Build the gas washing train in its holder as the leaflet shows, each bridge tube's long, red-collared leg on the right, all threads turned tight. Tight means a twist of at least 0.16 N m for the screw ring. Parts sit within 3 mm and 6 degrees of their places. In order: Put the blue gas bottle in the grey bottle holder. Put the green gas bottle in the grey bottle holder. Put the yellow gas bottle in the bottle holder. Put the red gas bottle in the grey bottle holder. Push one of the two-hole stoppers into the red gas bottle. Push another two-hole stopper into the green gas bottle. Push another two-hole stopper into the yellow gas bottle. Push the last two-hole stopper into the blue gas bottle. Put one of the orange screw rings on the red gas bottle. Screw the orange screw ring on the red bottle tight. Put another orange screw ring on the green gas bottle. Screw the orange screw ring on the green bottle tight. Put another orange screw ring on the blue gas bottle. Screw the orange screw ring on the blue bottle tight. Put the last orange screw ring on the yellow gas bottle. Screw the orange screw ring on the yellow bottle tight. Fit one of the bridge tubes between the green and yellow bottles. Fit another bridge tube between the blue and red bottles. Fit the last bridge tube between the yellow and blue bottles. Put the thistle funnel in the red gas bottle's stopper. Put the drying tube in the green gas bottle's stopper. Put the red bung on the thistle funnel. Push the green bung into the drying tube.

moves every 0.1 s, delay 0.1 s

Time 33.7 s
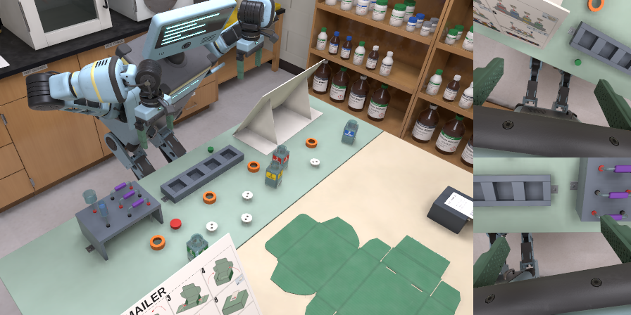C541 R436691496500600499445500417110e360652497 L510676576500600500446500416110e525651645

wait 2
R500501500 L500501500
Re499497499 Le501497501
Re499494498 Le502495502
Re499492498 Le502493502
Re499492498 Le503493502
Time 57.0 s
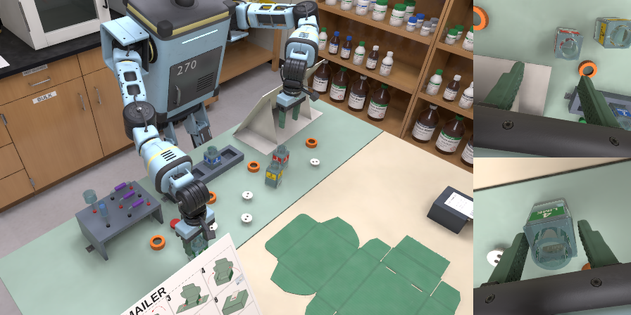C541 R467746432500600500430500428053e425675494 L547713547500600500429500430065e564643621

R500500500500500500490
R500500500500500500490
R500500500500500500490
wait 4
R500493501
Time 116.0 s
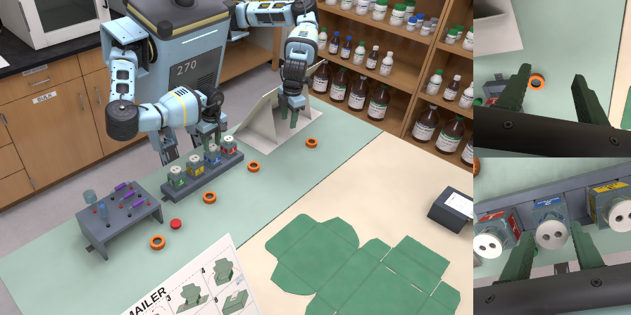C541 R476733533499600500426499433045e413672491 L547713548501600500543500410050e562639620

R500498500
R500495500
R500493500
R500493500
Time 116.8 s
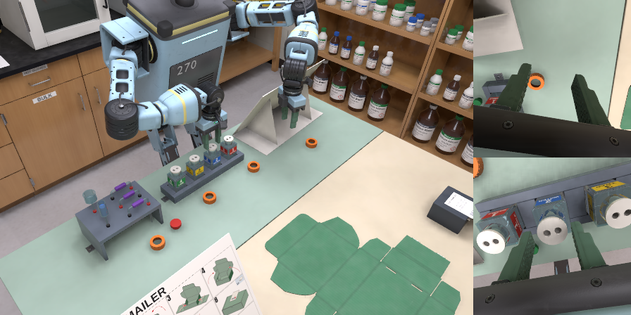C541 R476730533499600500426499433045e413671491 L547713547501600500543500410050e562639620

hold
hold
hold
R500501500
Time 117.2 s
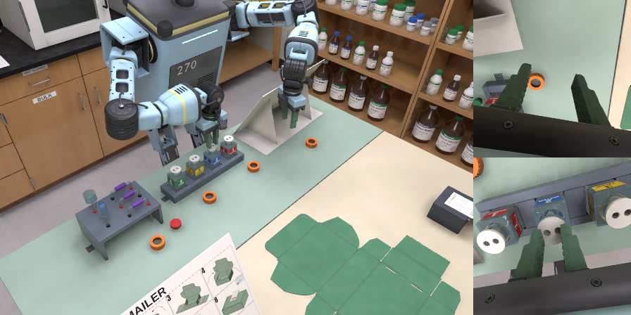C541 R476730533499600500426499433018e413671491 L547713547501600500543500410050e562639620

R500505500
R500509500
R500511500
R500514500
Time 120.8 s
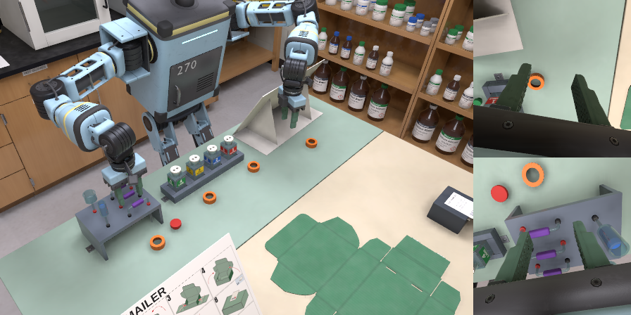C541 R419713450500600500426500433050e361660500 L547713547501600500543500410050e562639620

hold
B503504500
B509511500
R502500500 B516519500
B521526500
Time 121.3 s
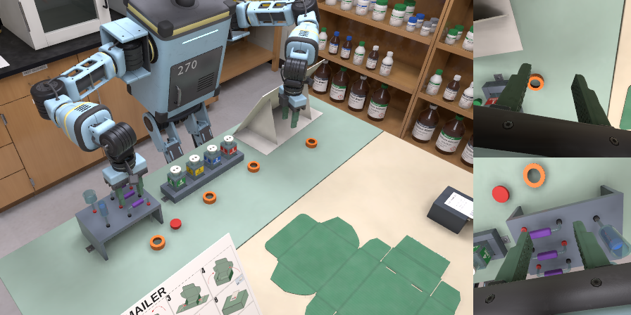C541 R420713450500600500426500433050e363660500 L549712548501600500543500410050e565639620

B524531500
B525532499
B525531499
B523528499
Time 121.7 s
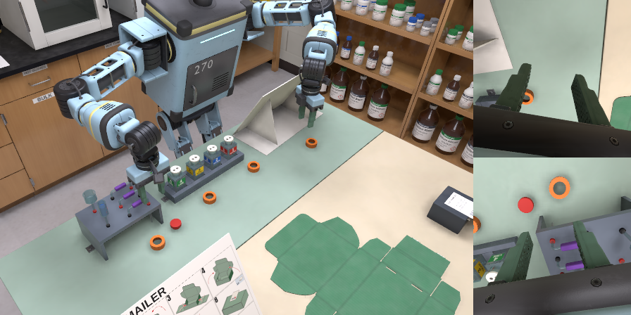C541 R437713452500600500426500433050e379660502 L566713549501600500543500410050e580639622

B519523500
B513516500
B506508500
R497500500500500500500
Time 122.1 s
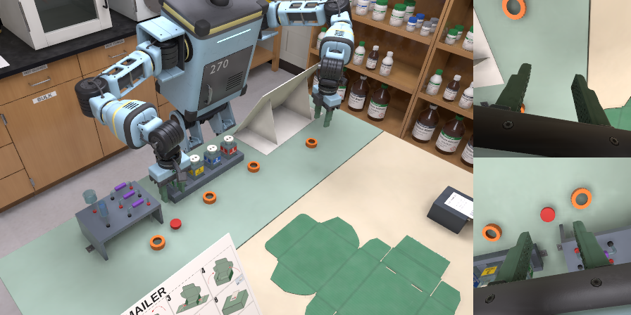C541 R451713453499600500426499433050e392660503 L579713550500600500543500410050e594639623

hold
hold
hold
hold
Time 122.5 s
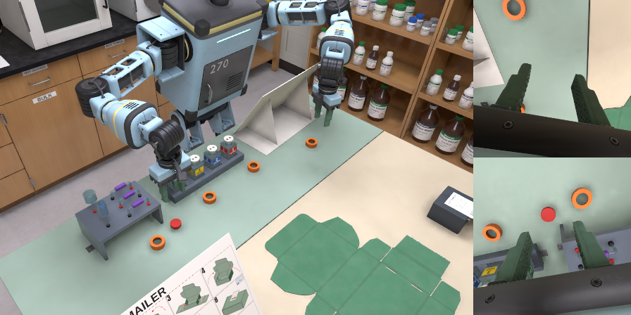C541 R450713453499600500426499433050e392660503 L579713550501600500543500410050e594639623

hold
hold
hold
hold
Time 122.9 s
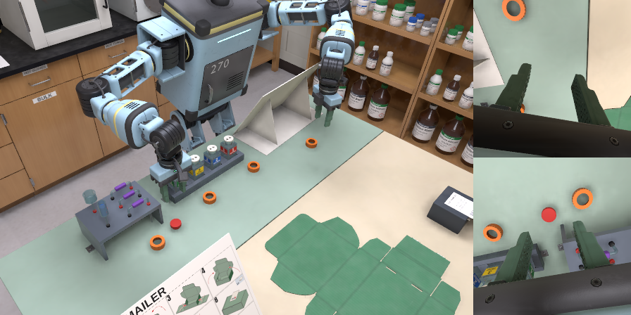C541 R450713453499600500426499433050e393660503 L579713550501600500543500410050e594639623

L500501500500500500518
L500504503500498500500
L500509506500495500500
L501517512500491500500
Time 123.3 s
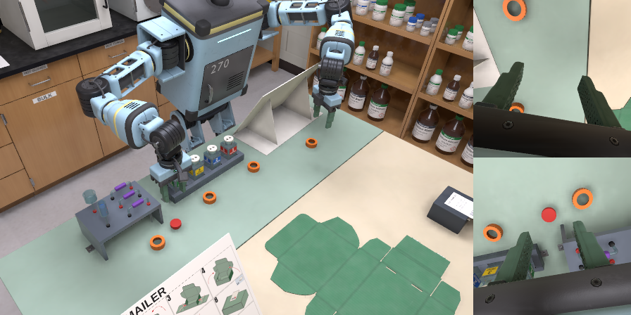C541 R450713453499600500426499433050e393660503 L579714551501600500545500411068e594639623

L501525518500488500500
L502534525500483500500
L503540529500479500500
L502543531500477501500
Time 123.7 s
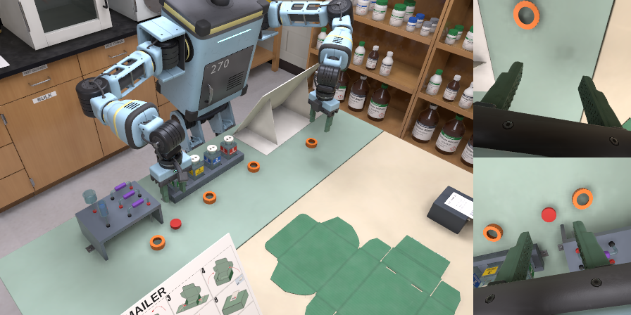C541 R450713453499600500426499433050e393660503 L580726560501600500563500422068e597642627

L502543531500478501500e509514515
L502537527500481500500
L501528520500485500500
L500520514500489500500
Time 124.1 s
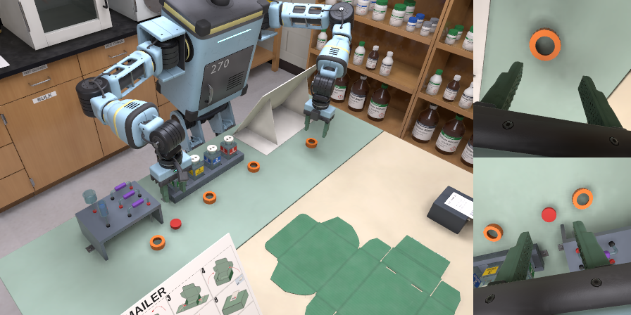C541 R450713453499600500426499433050e393660503 L580743572500600500583500445068e601648634

L500512509500494500500
L501505504500497500500
hold
hold
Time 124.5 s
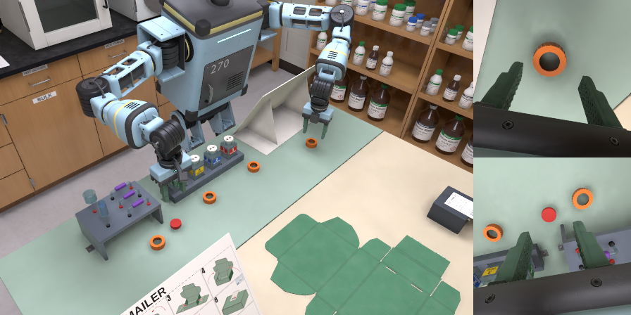C541 R450713453499600500426499433050e393660503 L580748575500600500588500452068e602651636

L500500500
L500501500
L499506501
L499512501
L499520501e501519500
L499525502e501525501
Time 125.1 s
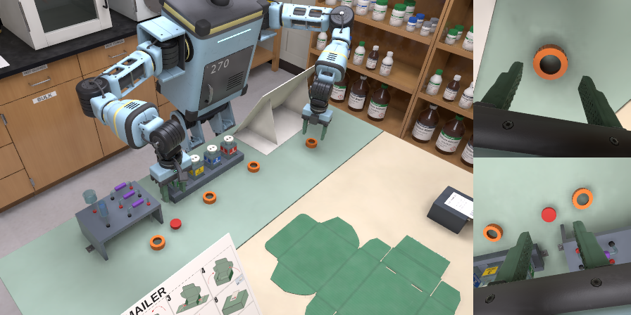C541 R450713453499600500426499433050e393660503 L580750576500600500588500452068e602653635

L499523502
L500515500
L499508500
L499504500
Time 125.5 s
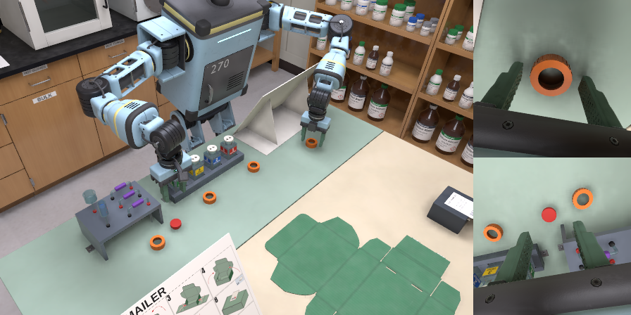C541 R450713453499600500426499433050e393660503 L580759576500600500588500452068e602661635

hold
hold
L501500500500500500460
L501500500500500500460
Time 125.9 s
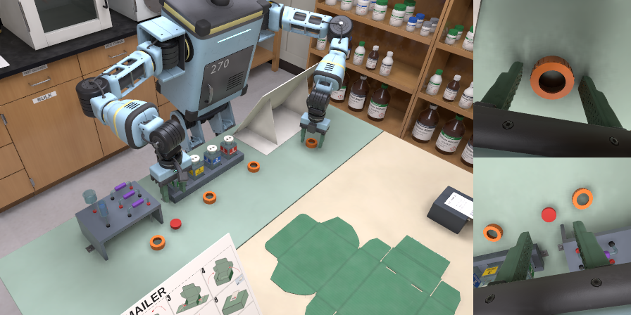C541 R450713453499600500426499433050e393660503 L579760576500600500588500452068e602662635

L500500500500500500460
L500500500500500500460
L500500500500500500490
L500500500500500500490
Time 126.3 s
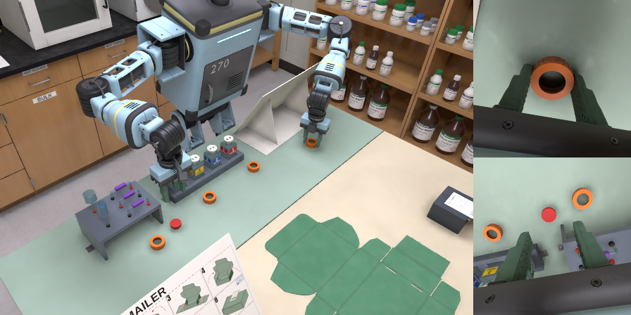C541 R450713453499600500426499433050e393660503 L580760576500600500588500452046e602662635

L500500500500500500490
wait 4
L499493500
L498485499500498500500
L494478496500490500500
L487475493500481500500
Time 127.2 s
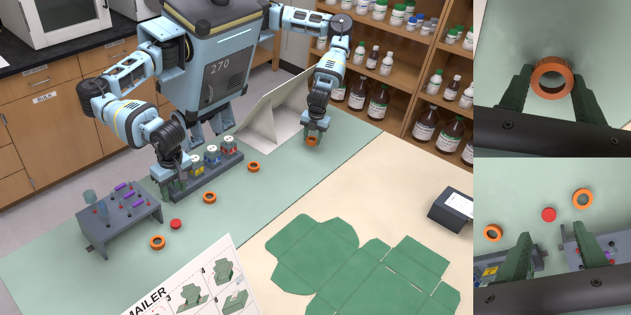C541 R450713453499600500426499433050e393660503 L579756576500600500589500454046e602660635

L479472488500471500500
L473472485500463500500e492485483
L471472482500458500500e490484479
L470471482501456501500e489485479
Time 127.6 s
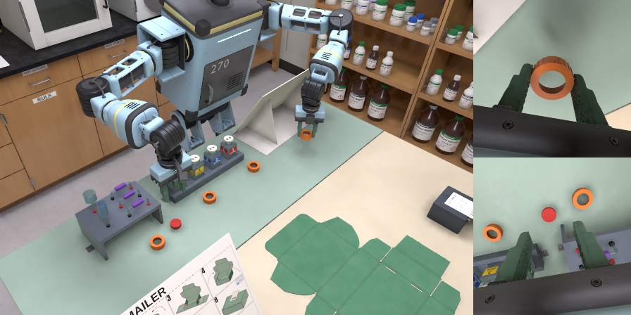C541 R450713453499600500426499433050e393660503 L570744570501600500600499499047e601654631

L469471482501455501500
L469470482500455500500
L469470482500455500500
L469470482500455500500e482481479
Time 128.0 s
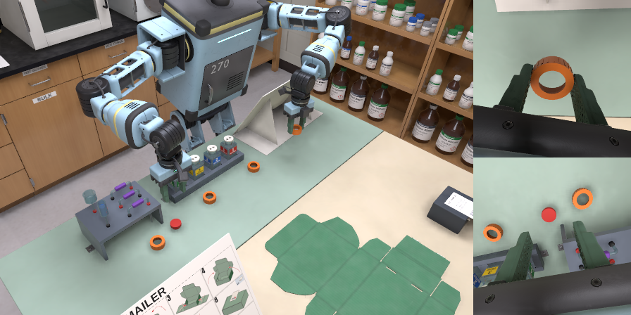C541 R450713453499600500426499433050e393660503 L557732562500600500579500561046e596648622

L469470481500455500500e480480478
L469470482500455500500e479480479
L469472483501456501500e478482480
L471472482500457501500
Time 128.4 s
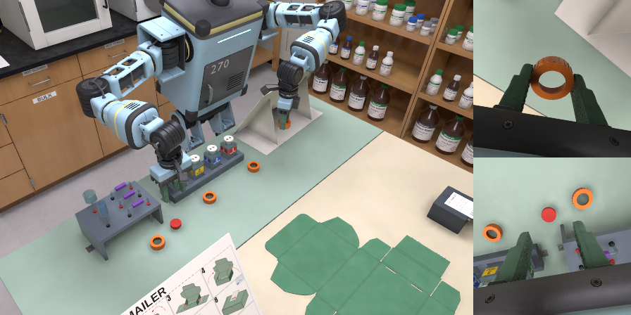C541 R450713453499600500426499433050e393660503 L543719554501600500525500597046e587640613

L474479484500461500500
L478488487500468500500
L484494491500477500500
L491497494500486500500
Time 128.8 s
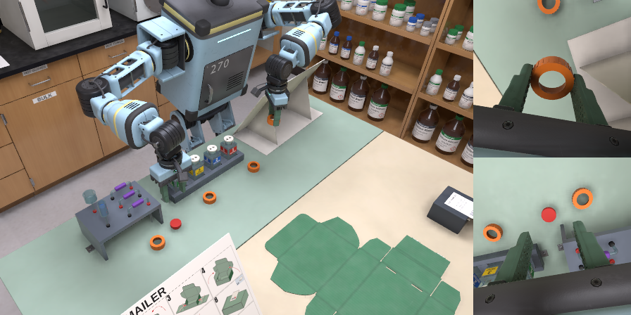C541 R450713453499600500426499433050e393660503 L533711547500600500472500596046e578633605

hold
L499500499500498501500
hold
L500501500500500500500
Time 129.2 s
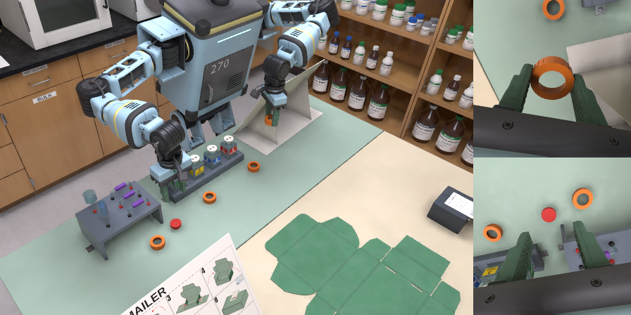C541 R450713453499600500426499433050e393660503 L531710546500600500464500593046e576633604

hold
L500500501 B495496500
B486488500
B476480500
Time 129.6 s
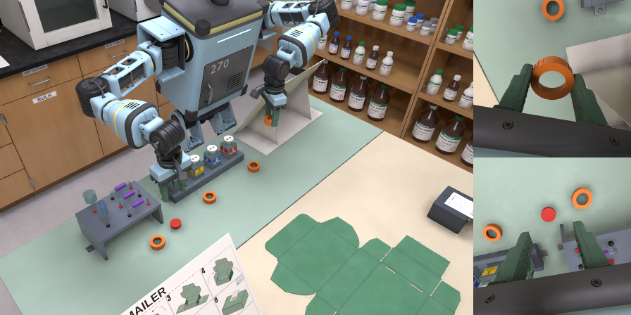C541 R449713453499600500426499433050e392660503 L531711546500600500464500593046e575633604

B469474500
B464470500
B461468500
B462469500
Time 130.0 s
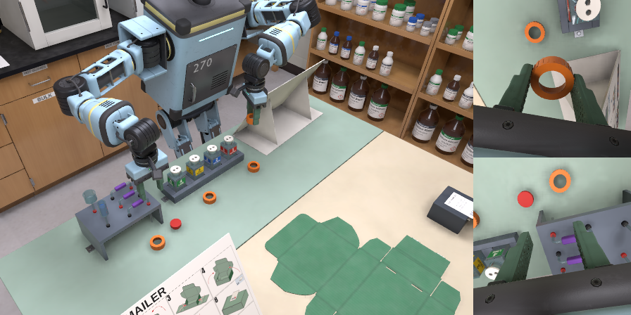C541 R431713455499600500426499433050e376660505 L512710548500600500464500593046e559633605

B466472500
B473477500
B481485500
B491493500
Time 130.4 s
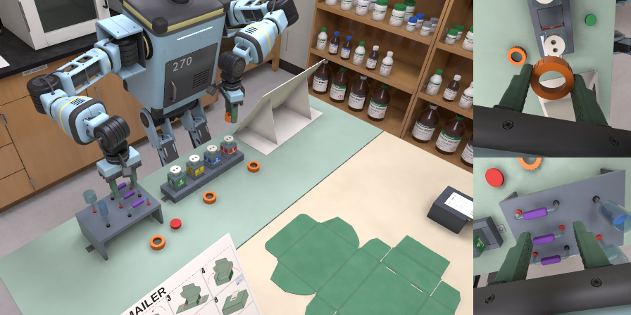C541 R412713457500600500426500433050e357660507 L493710550501600500464500593046e540633608

hold
hold
hold
hold
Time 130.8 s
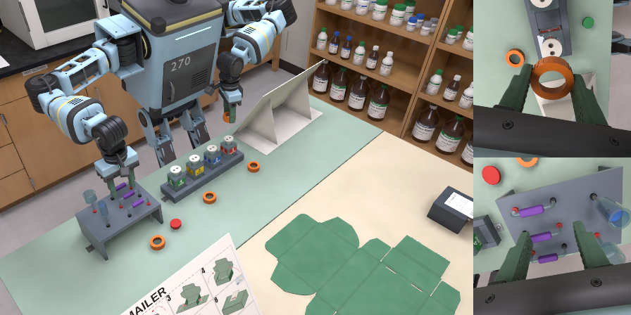C541 R412713457499600500426499433050e354660507 L493711550500600500464500593046e538633608

hold
hold
hold
L501505500
